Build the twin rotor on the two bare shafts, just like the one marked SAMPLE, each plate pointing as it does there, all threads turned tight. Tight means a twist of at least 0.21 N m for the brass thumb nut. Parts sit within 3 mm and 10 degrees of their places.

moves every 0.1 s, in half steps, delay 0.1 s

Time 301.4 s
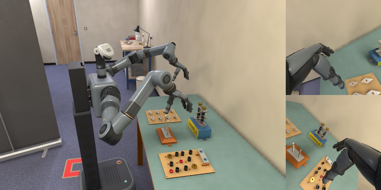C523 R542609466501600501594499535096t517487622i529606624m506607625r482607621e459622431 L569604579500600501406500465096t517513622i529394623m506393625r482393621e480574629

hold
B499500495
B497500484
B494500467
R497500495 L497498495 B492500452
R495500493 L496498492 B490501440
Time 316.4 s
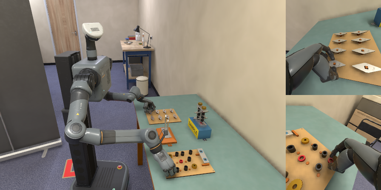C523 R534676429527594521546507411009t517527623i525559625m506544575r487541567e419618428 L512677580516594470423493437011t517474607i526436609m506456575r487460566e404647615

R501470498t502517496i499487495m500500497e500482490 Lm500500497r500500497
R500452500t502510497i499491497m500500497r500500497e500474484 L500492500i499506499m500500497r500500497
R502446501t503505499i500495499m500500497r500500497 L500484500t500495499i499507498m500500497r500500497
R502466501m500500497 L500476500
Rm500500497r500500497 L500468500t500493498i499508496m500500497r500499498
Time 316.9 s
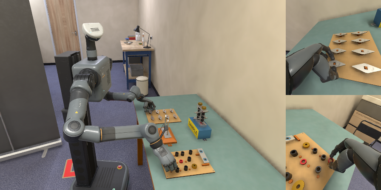C523 R534666429527594521546507411006t516529623i525560625m506544570r487541562e419613425 L512675580516594470423493437011t517473608i525436610m506456570r487460562e404648614

Rm500500497 L500462500t501491497i499508496m500500497r500499498
R500500500 L501460498
Rm500500497r500501498 L500474500t501490496i499510495m500500497r500499498
hold
hold
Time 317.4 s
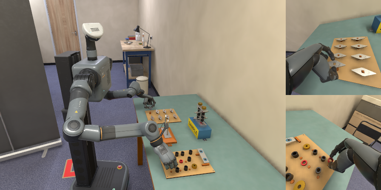C523 R534666429527594521546507411007t517529623i525560625m506544566r487541559e419613425 L512667580517594470423493437011t517473608i525436609m506456565r487458559e406648613

Ri499493498m500501499r500501499 Lt502489496m500499499r500499498
R500498503500498500500 L500500500
R502490523500490500500t501505499i499494498
R504480545500480500500t501504499i499495498m500500501
R506472565500470500500r500500501
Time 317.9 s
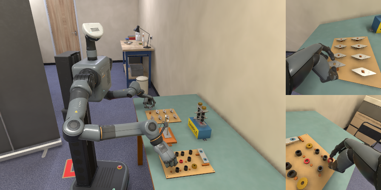C523 R534663434525594523553507415007t517529623i525559625m506545565r487542558e419612425 L512667580516594470423493437011t517473608i525436609m506455564r486457557e406648613

R509468577500464500500i500496498e508480491
R509466580500462500500m500500501r500499501
R509466580500462503500t502506499i500495499
R509464580500462500500t502507499
R509464580500462500500i499493498m500500499r500501499
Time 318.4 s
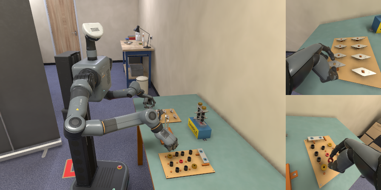C523 R536654456516594529579506439007t517529623i525560625m506545566r487542559e423608423 L512667580516594470423493437011t517473608i525436609m506455564r486457557e406648613

R509466580502462501500t501506499i499494498m500500498r500501498
R511464581502462501500i499492497
R511464581500464500500t502508498e538486501
R511464581500464500500t502509498i499491497m500500499e541490503
R509464580500462500500
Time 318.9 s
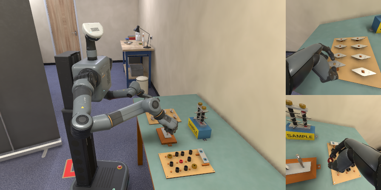C523 R537644479505595532595505470007t517529624i525559625m506545564r486543557e432606424 L512667580516594470423493437011t517473608i525436609m506455564r486457557e406648613

R507466579502464501500t502508498i499493497
R506470568502468501500t502509498i499492497
R506478552500476500500
R505486528500488500500t502508498i499493498
R501496508t502505499i500496499
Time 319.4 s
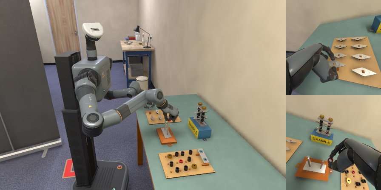C523 R538637495496595531600506495007t517529624i525559624m506545563r486543557e442606427 L512667580516594470423493437011t517473608i525436609m506455564r486457557e406648613

Rt502504499i500497499m500500502r500500501
R498500499501500498500t502503499m500500503r500499502
hold
Rt501504499r500499502
R500500503
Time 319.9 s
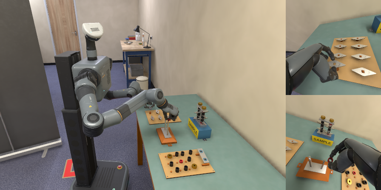C523 R538637495497595532600505495008t518528623i525560625m506545566r487542559e442606427 L512667580516594470423493437011t517473608i525436609m506455564r486457557e406648613

R499500514500500503500
R497500526502500504500
R497504523
R499508514
R499512507
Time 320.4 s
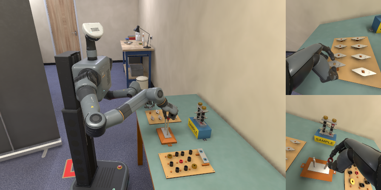C523 R538638499495594533600507495008t517528623i525560625m506545566r487541560e444608428 L512667580516594470423493437011t517473608i525436609m506455564r486457557e406648613

R499514502m500499501
hold
R500502500
hold
hold
R500512500
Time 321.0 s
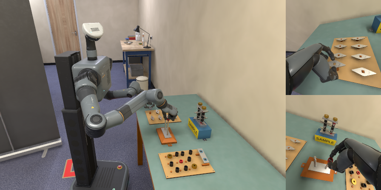C523 R538640500495594533600507495007t517528623i525560625m506544567r487541560e444608428 L512667580516594470423493437011t517473608i525436609m506455564r486457557e406648613

R500524500
R498530499
R498536499
R500550500
R500560500
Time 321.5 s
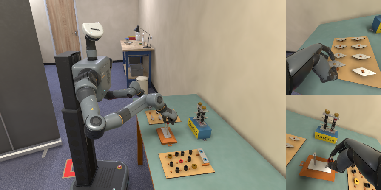C523 R538649499495594533600507495007t517528623i525560625m506544567r487541560e442612430 L512667580516594470423493437011t517473608i525436609m506455564r486457557e406648613

R498564499
R498566499
R498560499
R497550500t500505499i500495498
R498536499t500504499i500496499e497506503
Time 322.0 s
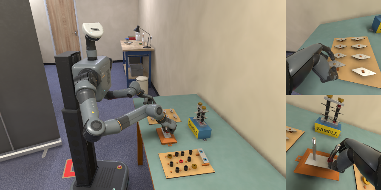C523 R538666500495594533600507495007t518529623i525560625m506544567r487541560e440619433 L512667580516594470423493437011t517473608i525436609m506455564r486457557e406648613

R498524499e502500501
Rt500504499i499495498e500502503
Rt500503500i500496499
Rt500504499i499495498
R500502500t501505499i500494498m500501499r500501499
Rt501504499i500495498 L501498498500502500500
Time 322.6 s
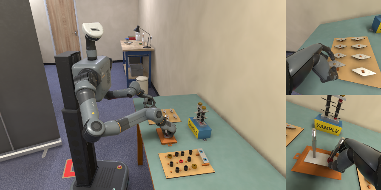C523 R538668500495594533600507495006t517529623i525559624m506544567r487542560e439619433 L512667580516594470423493437011t517473608i525436609m506455564r486457557e406648613

R500500500t500501500i500499500m500500499r500500499 L507488485500512500500e518502510
Rt500499500i500501500m500499501r500499501 L513478472500522500500e534506512
Rt500498500i500502500 L518468463499528502500
R500494500t500498500i500502500 L521462455499534502500
R500468500t500497500i500503500 L524460452500536500500
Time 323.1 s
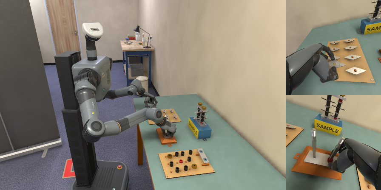C523 R537668499495594533600507495009t516528623i525562624m506544567r487541560e439619433 L516661572509594467411493454011t517473608i525436609m506455564r486457557e416650615

R502438501i500503500 L522462451500538500500
R502412501t500499500i500504500m500500503r500500503 L522462451499538502500
R502398501m500500505r500499505 L522464451499536502500
R501392498i500503500m500500506r500499505 L524466449499536502500
R502400491502496501500 L525468448499536502500
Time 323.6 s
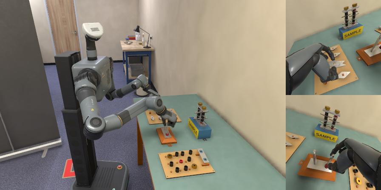C523 R538645499495594533600507495013t516526623i525566624m506543572r487540564e443610429 L522651558496594466401491487011t517473608i525436609m506455564r486457557e434651613

R502440463500486503500r500500502 L523470447498536499500
R503488437500474503500m500500501 L525472445498536499500
R503516424502466501500r500500501 L524476442499536502500
R504528423501464498500 L524478442499536502500e567480488
R506534424501464498500 L527480442498536499500e573472506
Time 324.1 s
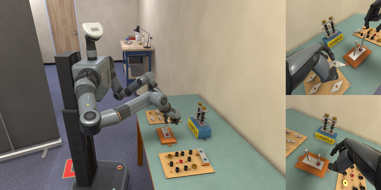C523 R538641483487594531598507519013t516526623i525567624m506543574r487540566e439601424 L528644543484594469403491522011t517473608i525436609m506455564r486457557e453647609

R505534429502464501500 L527482445498536499500e573468506
R503534427500464503500 L526486444499536502500
R503534427500462500500 L526488441499536502500
R504534426500462500500 L525492438497536500500
R503534427500464500500 L525494438497536500500e558460480
